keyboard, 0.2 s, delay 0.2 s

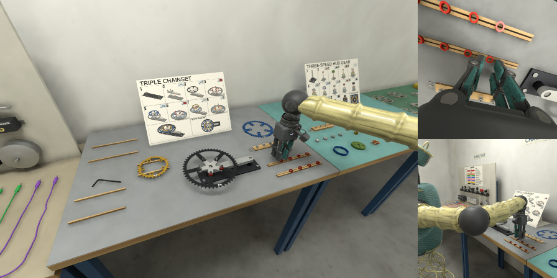R 297 499 578, 0 100 0, -95 0 -33, 23. Base. Camera 1384, 0 59 81, 100 0 0

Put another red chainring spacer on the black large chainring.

> a1 f2 x1
